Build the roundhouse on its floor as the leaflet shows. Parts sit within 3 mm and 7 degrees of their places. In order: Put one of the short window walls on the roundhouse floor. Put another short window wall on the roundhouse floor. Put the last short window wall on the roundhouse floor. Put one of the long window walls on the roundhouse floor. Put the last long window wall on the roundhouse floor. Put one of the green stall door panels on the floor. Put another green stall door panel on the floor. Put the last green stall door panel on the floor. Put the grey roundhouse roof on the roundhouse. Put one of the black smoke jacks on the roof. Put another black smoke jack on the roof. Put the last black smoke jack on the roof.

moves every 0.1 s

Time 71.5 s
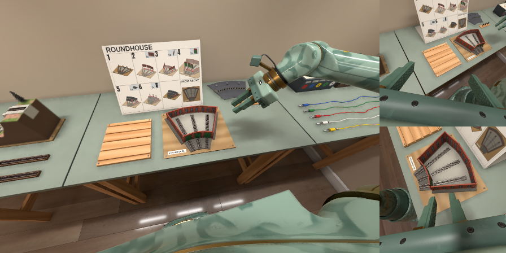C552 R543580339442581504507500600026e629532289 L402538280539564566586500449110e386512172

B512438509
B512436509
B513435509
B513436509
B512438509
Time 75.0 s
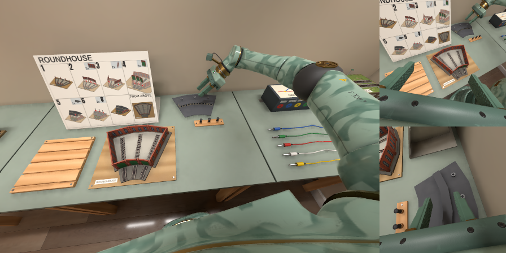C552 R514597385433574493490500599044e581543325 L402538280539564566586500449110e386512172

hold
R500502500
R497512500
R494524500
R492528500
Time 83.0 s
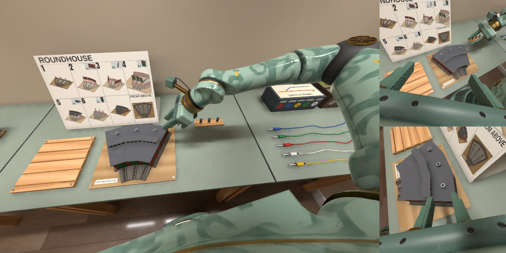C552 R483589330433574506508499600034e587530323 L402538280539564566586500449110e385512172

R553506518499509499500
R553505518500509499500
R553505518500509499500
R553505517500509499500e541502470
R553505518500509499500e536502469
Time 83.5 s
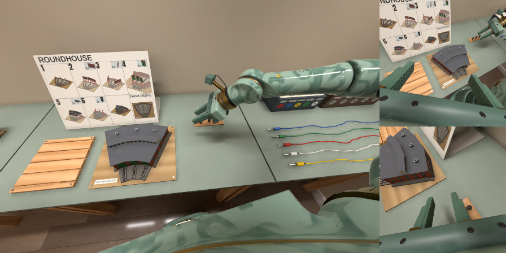C552 R511591339435574516524499597034e611532310 L402538280539564566586500449110e385512172

R552505518500508500500e533502468
R553505518500509500500
R552505518500509499500
R549511516500508499500
R543518515500508499500
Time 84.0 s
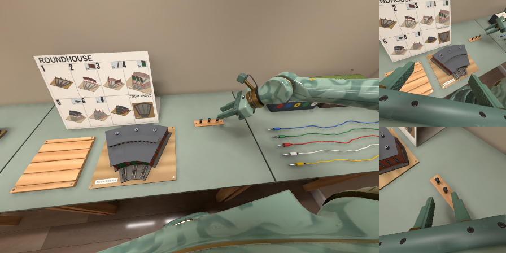C552 R537596348438574526538500592034e626535293 L402538280539564566586500449110e385512172

R529522510
R514522505500502500500
R505515501
hold
R500500500
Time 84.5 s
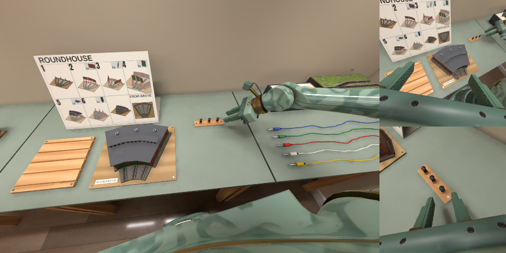C552 R543604349439575528541500591034e628537290 L402538280539564566586500449110e385512172

hold
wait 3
R499499500
hold
hold
hold
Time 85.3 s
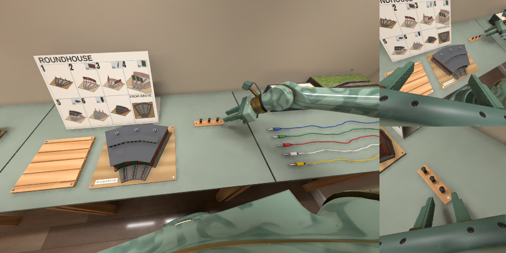C552 R543603350440575528541500591034e628537290 L402538280539564566586500449110e385512172

R493505502500500500492
R487510505
R485512506
R487512506
R490511504e490501513
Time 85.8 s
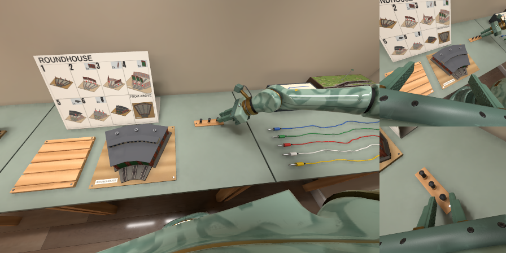C552 R537609352440575528541500591026e623538297 L402538280539564566586500449110e385512172

R493509503e492501510
R496505501e495501506
hold
hold
hold
hold
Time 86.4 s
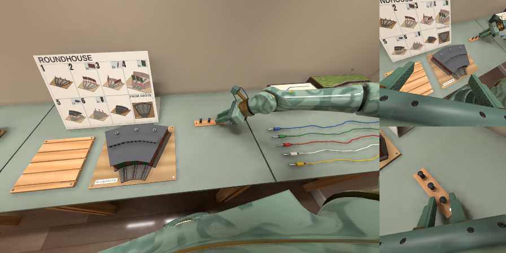C552 R535610353440575528541499591026e621538299 L402538280539564566586500449110e385512172

hold
R500500500500500500474
hold
hold
R500499500
R500493500
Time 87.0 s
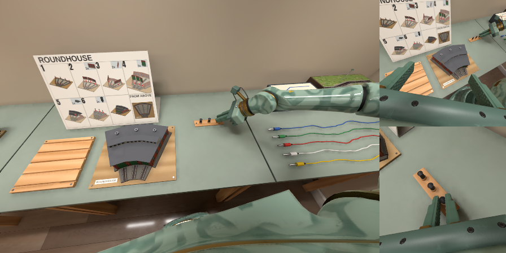C552 R535610353440575528541499591012e621538299 L402538280539564566586500449110e385512172

R500483500
R499470499
R497457498
R486456495500499500500
R467466490500497500500
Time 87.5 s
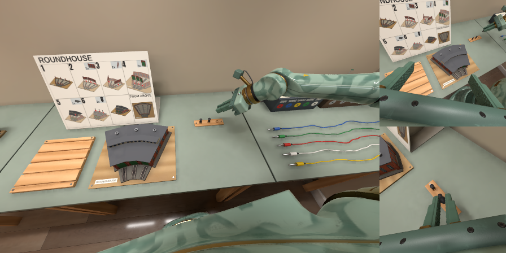C552 R531592352439575528541499591012e623534297 L402538280539564566586500449110e385512172

R452481486500495500500e476488527
R446492485500495500500
R445498484500495500500
R444500483500495500500
R444500483500495501500e458498530
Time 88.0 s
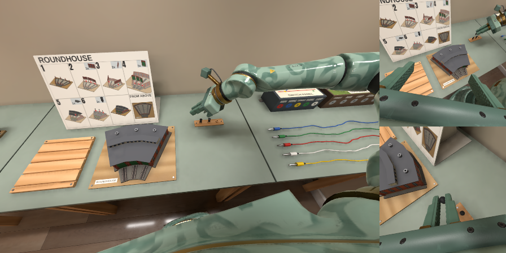C552 R502589344438575522532499595012e607530313 L402538280539564566586500449110e385512172

R445499483500495501500
R445499483500495500500
R445499483500495500500
R445500483500495500500e449501517
R445499484500495501500e447501513
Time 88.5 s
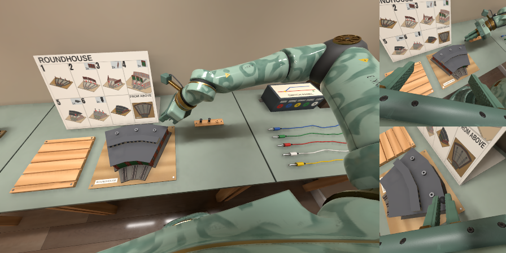C552 R473590335436575516523499597012e581531325 L402538280539564566586500449110e385512172

R445499484501495501500e447502510
R445500484501495500500e446504506
R446502485500496500500e446505502
R448504485e449506498
R455506487500499501500e457508496
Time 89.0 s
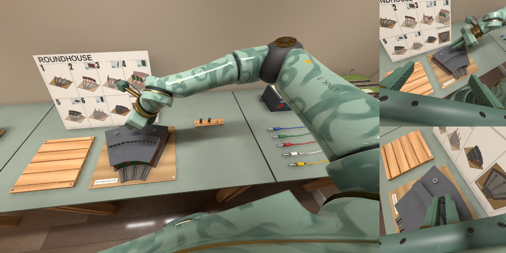C552 R447590328435575512517499599012e553532328 L402538280539564566586500449110e386512172

R467505491
R480504495
hold
hold
hold
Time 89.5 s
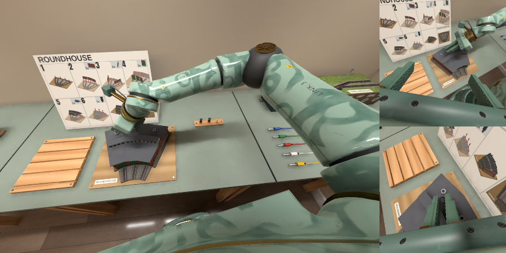C552 R437592325435575512517499599012e543534326 L402537280539564566586500449110e386512172

hold
hold
hold
R501500500
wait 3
R492500501
R484501503
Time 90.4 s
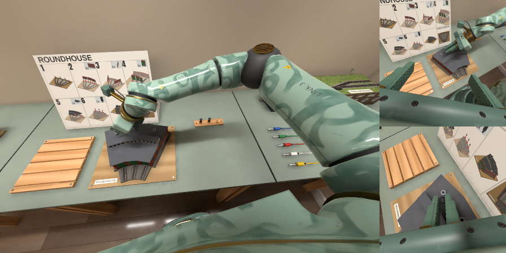C552 R435592326435575511517499599012e542535326 L402537280539564566586500449110e385512172

R482502503
R486502502
R492503501
R497505501
R499506500
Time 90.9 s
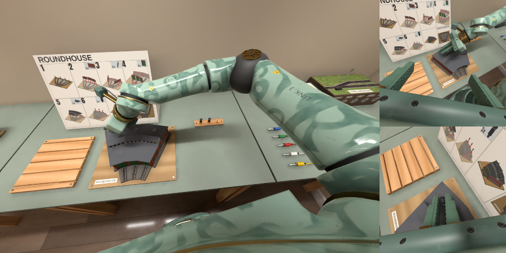C552 R430594327435575512517499599012e536537324 L402537280539564566586500449110e386512172

R500506500
R501506500
R501506500
hold
hold
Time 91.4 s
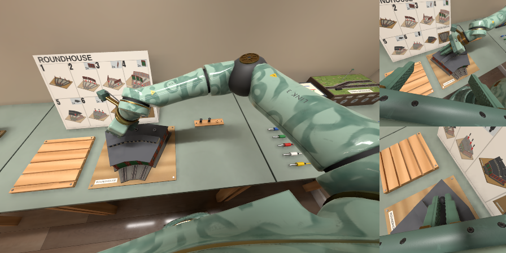C552 R430597327435575512517499599012e536539324 L402537280539564566586500449110e386512172

hold
R500500500500500500514
hold
hold
hold
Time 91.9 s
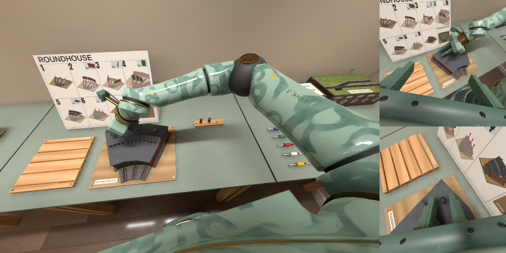C552 R430597327435575512517499599026e536539324 L402537280539564566586500449110e386512172

R502494499
R505485498
R511475499
R520469501
R532474505500502500500
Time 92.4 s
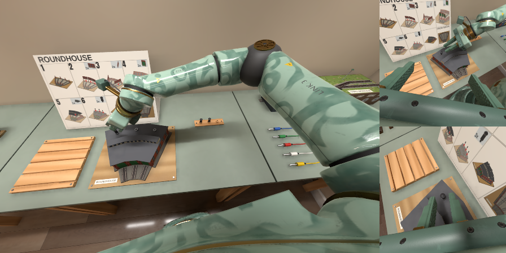C552 R436587327435575512517499599026e541533326 L402537280539564566586500449110e386512172

R544489509500503499500e542487507
R552501511500504499500e546492505
R554506512500504499500
R554507512499504499500
R555507513499504499500
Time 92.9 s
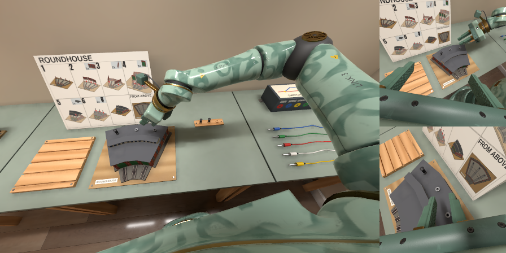C552 R463588333436575517524499597026e566530328 L402538280539564566586500449110e385512172

R555506513500504499500
R555506513500504499500e551499489
R554507512499504499500e548499486
R554507513499504499500e549500482
R555506513500504499500e548501478
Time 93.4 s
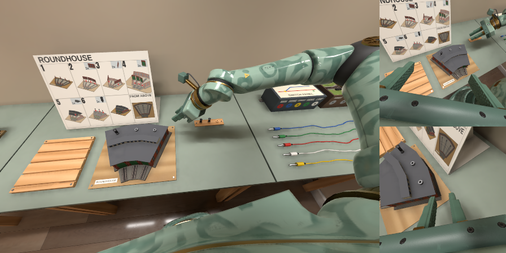C552 R489590339438576520531500595026e592530321 L402538280539564566586500449110e386512172

R555506513500504499500e547501475
R554506512500504499500e543501473
R554506513499504499500e539503471
R553506514500504499500e535504470
R552509513500505499500e532504470
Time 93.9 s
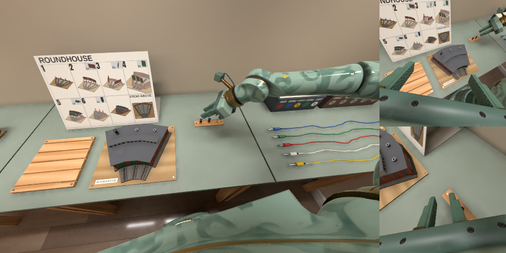C552 R520594346441577525538499592026e614532307 L402538280539564566586500449110e385512172

R542515512500504500500
R525524512499502500500
R508529510
R496528507500501499500
R491523505
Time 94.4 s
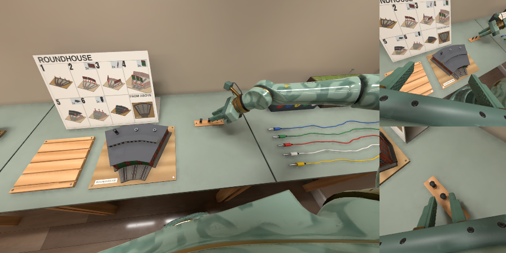C552 R528606351442577526541500591026e618536303 L402537280539564566586500449110e386512172

R491518504
R494511503
R497505500
hold
hold
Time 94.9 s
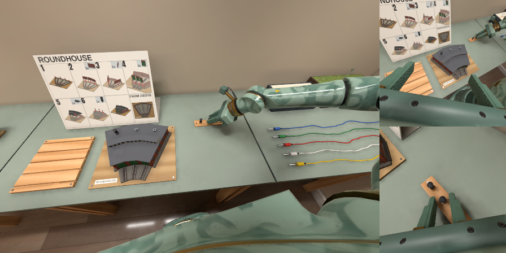C552 R526610352442577527541500591026e615538306 L402537280539564566586500449110e385512172

hold
R500499500500500500474
hold
hold
hold
R501495500
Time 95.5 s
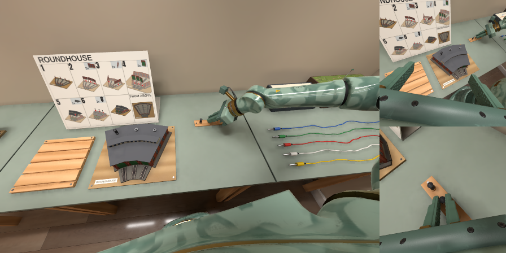C552 R526610352442577527541500591012e615538306 L402537280539564566586500449110e385512172

R501485500
R499471500e503486497
R498458499
R488457495500498500500
R471465489500496500500
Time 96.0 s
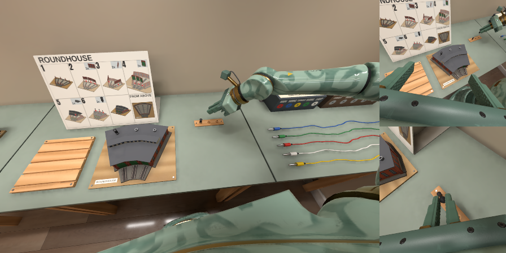C552 R524595351442577526541499591012e617532304 L402538280539564566586500449110e385512172

R456478485500495500500
R449491483500495500500e467492527
R447498482500495500500e462494528
R447499482500494500500e457497527
R447500481500494501500e456500524
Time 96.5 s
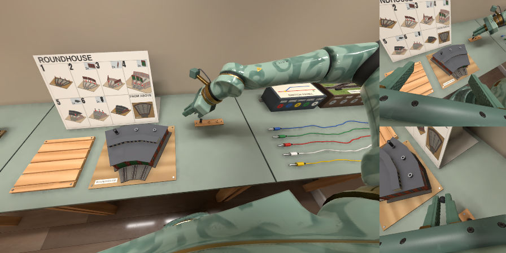C552 R495589342440577520531499595012e599528318 L402538280539564566586500449110e385512172

R447499482500494501500
R447500482500495501500
R447500482500495501500
R449502482501495500500e451502511
R451504483e451503508
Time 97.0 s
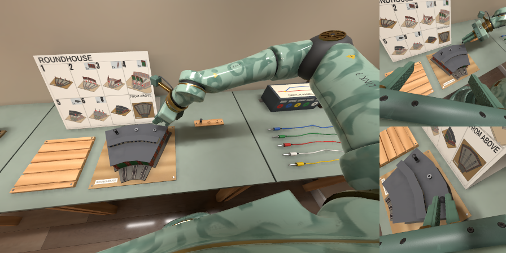C552 R467591333438577515522499598012e574529327 L402538280539564566586500449110e385513172

R458506486e459505505
R469506490500500501500e469507502
R482503495
R493501498
hold
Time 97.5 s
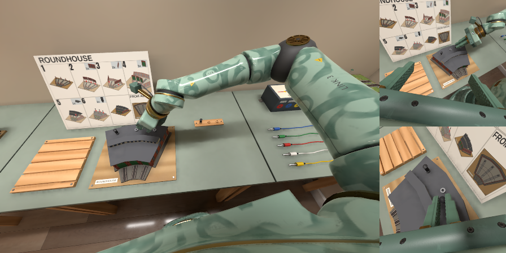C552 R456593330438577515522499598012e559531328 L402538280539564566586500449110e385512172

hold
R493501502
R485501503
R482502503
R486503503
